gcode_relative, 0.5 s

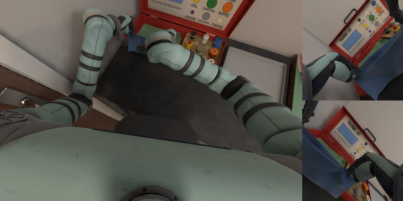R 496 -7 135, 29 -9 -95, 91 -27 31, 0, tips 14 37 102, 17 46 105, 5 47 105. L 548 169 135, 29 -9 -95, -91 27 -31, 0, tips 14 -33 103, 18 -44 105, 5 -42 104. Base. Head 8 66. Camera 108 9 548, 29 6 -95, 14 -99 -2

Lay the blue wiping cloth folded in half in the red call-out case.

T1 G91 G1 X27.3 Y0.8 Z-19.2 A0.5 B1.3 C-0.1 S0.0
T2 G91 G1 X27.1 Y0.2 Z-19.5 A0.5 B1.6 C0.0 S0.0
